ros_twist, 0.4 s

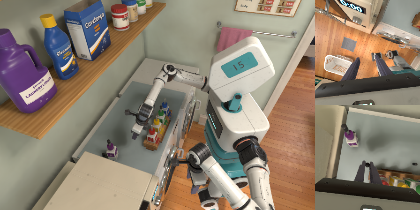R 567 -80 163, 28 -14 -95, -47 -88 -1, 17. L 326 278 239, 0 0 -100, 0 -100 0, 60. Base. Camera 517 631 1121, -9 -70 -71, -99 14 -1

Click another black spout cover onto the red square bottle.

right_twist: {linear: {x: -0.176, y: -0.059, z: 0.166}, angular: {x: 0.00, y: -0.01, z: 0.53}}
right_gripper: {position: 0.000}
left_twist: {linear: {x: 0.000, y: 0.000, z: 0.000}, angular: {x: 0.00, y: 0.00, z: 0.00}}
left_gripper: {position: 0.060}
cmd_vel: {linear: {x: 0.000, y: 0.000}, angular: {z: 0.000}}
